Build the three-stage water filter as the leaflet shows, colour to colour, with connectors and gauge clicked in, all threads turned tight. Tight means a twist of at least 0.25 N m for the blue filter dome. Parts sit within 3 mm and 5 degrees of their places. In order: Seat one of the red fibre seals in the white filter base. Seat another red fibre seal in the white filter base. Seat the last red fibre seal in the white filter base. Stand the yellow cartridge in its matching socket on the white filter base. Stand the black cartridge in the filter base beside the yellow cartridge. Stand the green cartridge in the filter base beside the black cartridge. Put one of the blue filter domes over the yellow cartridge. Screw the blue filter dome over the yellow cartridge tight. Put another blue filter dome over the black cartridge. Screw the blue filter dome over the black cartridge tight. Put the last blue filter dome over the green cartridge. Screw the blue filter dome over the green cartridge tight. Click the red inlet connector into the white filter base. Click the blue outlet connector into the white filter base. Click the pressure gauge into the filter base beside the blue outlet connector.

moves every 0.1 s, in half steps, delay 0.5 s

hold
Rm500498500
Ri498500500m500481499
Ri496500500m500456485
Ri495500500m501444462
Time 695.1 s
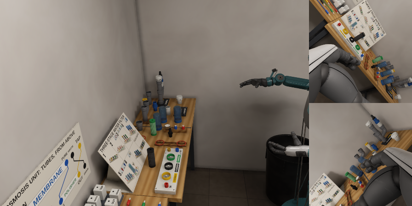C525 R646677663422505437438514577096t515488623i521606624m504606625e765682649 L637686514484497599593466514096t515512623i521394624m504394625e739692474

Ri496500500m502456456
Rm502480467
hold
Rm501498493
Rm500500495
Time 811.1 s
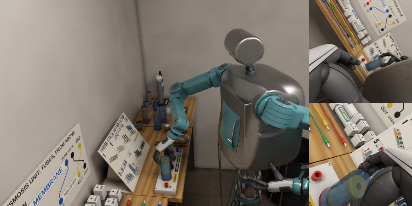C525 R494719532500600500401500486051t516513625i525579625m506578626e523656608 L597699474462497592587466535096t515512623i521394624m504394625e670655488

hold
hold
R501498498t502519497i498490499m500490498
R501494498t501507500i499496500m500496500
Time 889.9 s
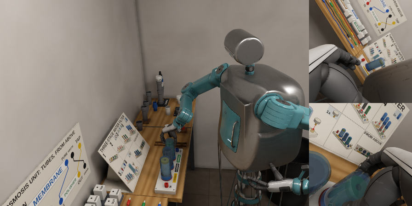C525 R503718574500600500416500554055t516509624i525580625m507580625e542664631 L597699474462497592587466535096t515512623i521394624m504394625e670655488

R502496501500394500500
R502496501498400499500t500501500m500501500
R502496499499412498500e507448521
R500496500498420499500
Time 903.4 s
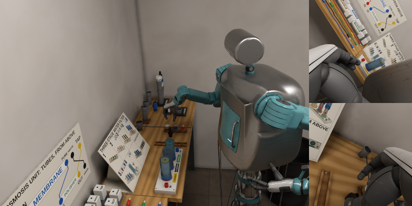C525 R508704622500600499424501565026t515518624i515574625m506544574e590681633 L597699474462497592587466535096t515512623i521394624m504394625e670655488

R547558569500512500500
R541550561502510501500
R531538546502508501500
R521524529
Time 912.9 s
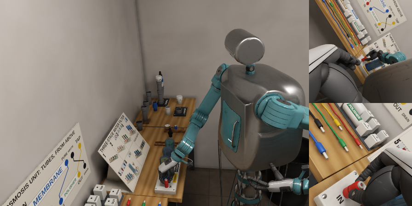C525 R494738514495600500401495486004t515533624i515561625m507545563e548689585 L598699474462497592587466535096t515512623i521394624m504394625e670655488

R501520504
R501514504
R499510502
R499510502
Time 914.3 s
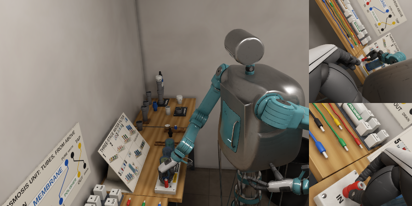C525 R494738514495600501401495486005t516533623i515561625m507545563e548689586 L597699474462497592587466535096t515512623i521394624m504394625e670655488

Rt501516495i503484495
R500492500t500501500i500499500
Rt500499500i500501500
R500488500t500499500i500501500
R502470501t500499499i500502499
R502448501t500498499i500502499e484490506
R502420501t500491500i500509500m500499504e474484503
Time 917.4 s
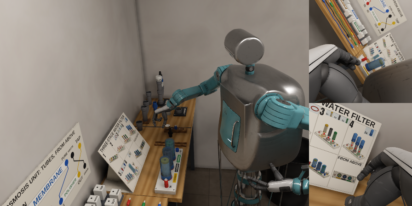C525 R489701600481595476414495550023t515520624i516573625m506544574e574666646 L597699474462497592587466535096t515512623i521394624m504394625e670655488

R559552587496518505500
R567556581496518505500
R569558575494520507500e579510468
R569560573494520507500e570510465
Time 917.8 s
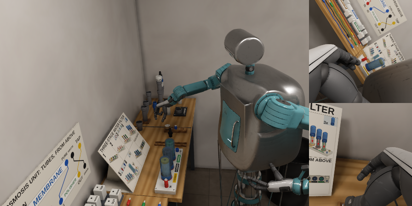C525 R492705626471591471427499568023t515520624i516573625m506544574e593660650 L597699474462497592587466535096t515512623i521394624m504394625e670655488

R569560573494520507500e559508466
R568558570496520507500e548508468
R564556567496518507500
R550544553496514505500
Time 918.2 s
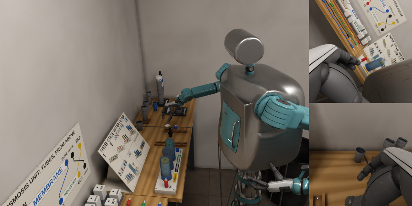C525 R505716643463588471437499578023t515520624i516573625m506544574e611663644 L597699474462497592587466535096t515512623i521394624m504394625e670655488

R536530537497510503500
R518516519498506501500
hold
hold
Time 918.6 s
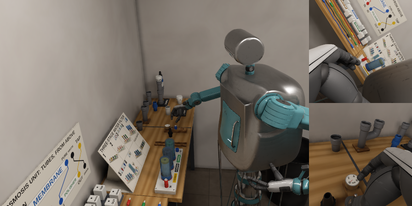C525 R519728658455585474448499586023t515520624i516573625m506544574e621664638 L597699474462497592587466535096t515512623i521394624m504394625e670655488

hold
hold
R491514493t500503500i500498500
R482530489t500504500i500497500
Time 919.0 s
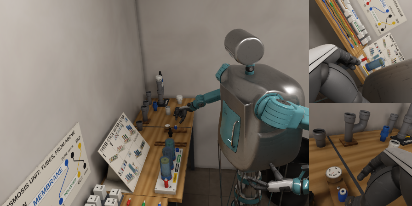C525 R524733664452584474453500588023t515520624i516573625m506544574e623664637 L597699474462497592587466535096t515512623i521394624m504394625e670655488

R477540487t501514497i501487497m500500498
R477540487t500501500i499500500m500500501
R480534488t501510498i501490498m500500499
R488524492499500502500t499494501i499505501m500500501
R493512496t499496501
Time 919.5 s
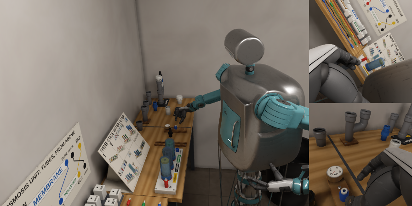C525 R522735662452584474453500588020t515522624i516572625m506544574e621667636 L597699474462497592587466535096t515512623i521394624m504394625e670655488

hold
hold
hold
Rt500506500i500496501
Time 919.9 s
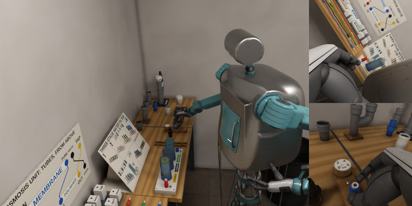C525 R518742660452584474452500588009t516530623i516565624m506543573e617674633 L597699474462497592587466535096t515512623i521394624m504394625e670655488

Rt500512500i500491501
Rt500512500i500489501
Rt500503499i500495499
Rt501513495i502487495m500500498
Rt503524490i505477490m500500497
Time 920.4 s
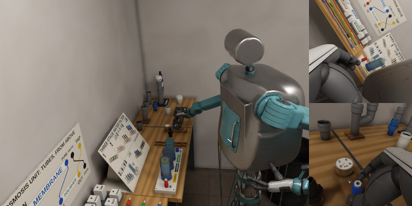C525 R517743660452584474453500588017t515525625i515570625m506543574e616674632 L597699474462497592587466535096t515512623i521394624m504394625e670655488

Rt504532486i506471486
Rm500500497
R499486502m500500497
R499466502m500500497
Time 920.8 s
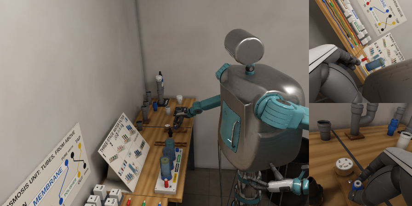C525 R518743660452584474453500588006t515532624i515562625m506544574e616674632 L597699474462497592587466535096t515512623i521394624m504394625e670655488

R503452497m500500497
R506448485m500500497
R510458472500498500500
R512476456500490500500m500500497
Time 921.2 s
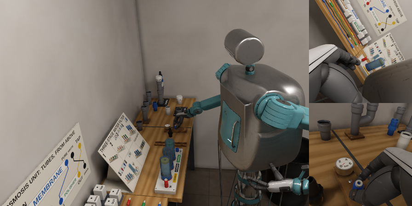C525 R517742660452584474453500588003t515534624i515561625m506544570e617674633 L597699474462497592587466535096t515512623i521394624m504394625e670655488

R517488438500484500500e528482497
R525494418500480500500
R526496404500478500500m500501498
R522496396500476500500
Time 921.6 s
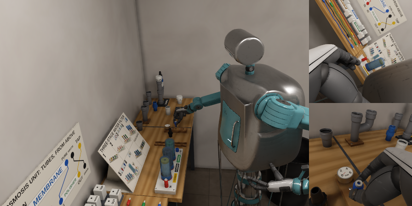C525 R519732657452584474452500588003t515534624i515561625m506544567e621670633 L597699474462497592587466535096t515512623i521394624m504394625e670655488

R511494393498476499500
R500494394498476499500
R485494394500476500500
R475494396500476500500e477526494
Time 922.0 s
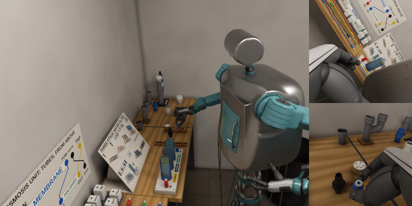C525 R524730640456584468441500581003t515534624i515561625m506544564e628668630 L597699474462497592587466535096t515512623i521394624m504394625e670655488

R465494399498478499500e465530499
R462494405498478499500e457534499
R464496420500480500500e457532499
R473496441500484500500e464522505
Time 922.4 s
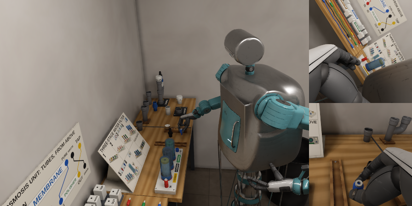C525 R524729618462584461428500569004t515534624i515561625m506545563e630670625 L597699474462497592587466535096t515512623i521394624m504394625e670655488

R482502460500490500500
R488514474
R494516484498498499500
hold
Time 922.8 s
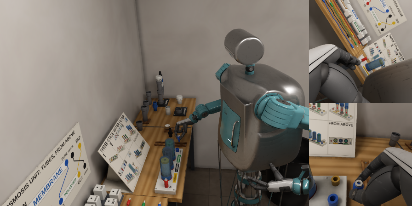C525 R517728598469584456418500557004t515534624i515561625m506545563e622677624 L597699474462497592587466535096t515512623i521394624m504394625e670655488

hold
hold
R500502500501500502500
R501506496504500507500
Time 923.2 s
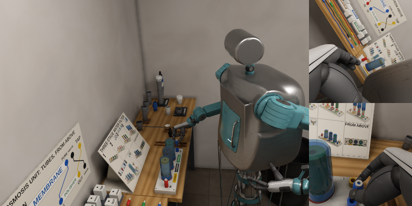C525 R514730591471584454415500553004t515534624i515561625m506545563e618681623 L597699474462497592587466535096t515512623i521394624m504394625e670655488

R504510495506500508500
R504512493508500508500
R504512495506498508500
R501512496
R500510500501500502500
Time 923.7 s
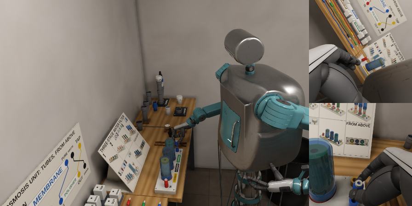C525 R514730591470584454415499553004t515534624i515561625m506545563e619681621 L597699474462497592587466535096t515512623i521394624m504394625e670655488

R500510500
R500510500
R500510500
R500512500
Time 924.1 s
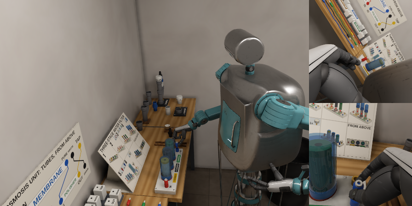C525 R515733590466584458415492552004t515534624i515561625m506545563e621682617 L597699474462497592587466535096t515512623i521394624m504394625e670655488

R500512500
R500510500
R500510500
R500510500
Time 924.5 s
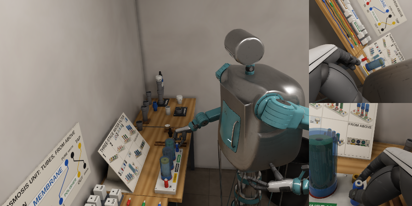C525 R515735590465584458415491552004t515534624i515561625m506545563e622683615 L597699474462497592587466535096t515512623i521394624m504394625e670655488

hold
R500500500
hold
hold
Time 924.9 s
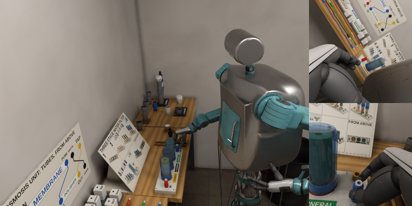C525 R515737590465584458415491552004t515534624i515561625m506545563e621684615 L597699474462497592587466535096t515512623i521394624m504394625e670655488

hold
hold
hold
R500512500501500498500
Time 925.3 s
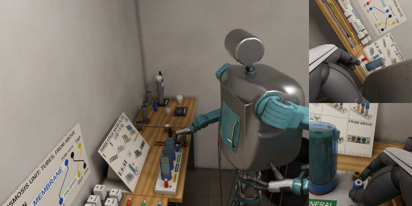C525 R515737590465584458415490552004t516534624i515561625m506545563e621684615 L598699474462497592587466535096t515512623i521394624m504394625e670655488

R500524500
R500528500
R502532501
R502534499499500496500
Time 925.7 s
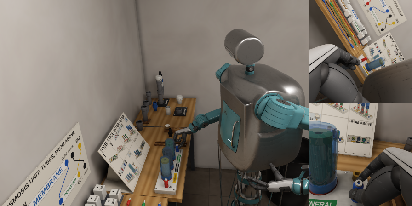C525 R515737590465584458415491552004t516534624i515561625m506545563e621684615 L597699474462497592587466535096t515512623i521394624m504394625e670655488

R502538499
hold
hold
R505514505t498523489
